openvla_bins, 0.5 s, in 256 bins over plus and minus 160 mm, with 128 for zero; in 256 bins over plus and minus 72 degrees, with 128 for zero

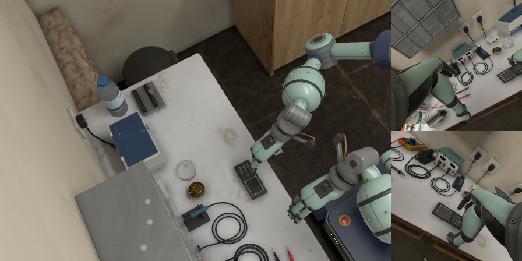R 218 100 1499, 12 43 89, -89 45 -9, 44, tips 15 6 120, 15 87 121, 6 44 73, -10 40 65. L 303 186 1266, 13 42 90, 88 -46 9, 96, tips 15 12 123, 21 -106 124, 4 -106 125, -13 -107 122. Camera 1516, -13 -42 -90

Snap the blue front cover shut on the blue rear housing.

135 121 121 129 128 128 117 128 128 128 128 128 128 128 128 129 128 128 128 128 128 128 128 128 128 255 128 128 128 128 128 128 128 128 128 128 128 128
